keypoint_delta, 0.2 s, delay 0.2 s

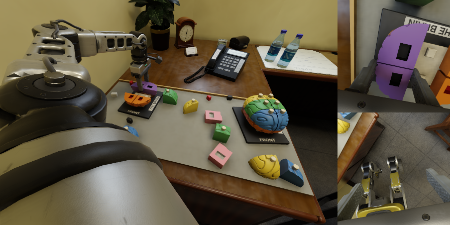R 307 130 -64, 0 100 0, 58 0 -81, 110. L -125 407 607, 0 100 0, -32 0 -95, 57. Base. Head 54 45. Camera 1233, 0 71 71, 100 0 0

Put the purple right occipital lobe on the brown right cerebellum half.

R500500500 L500501500495500486505500514 B500500500
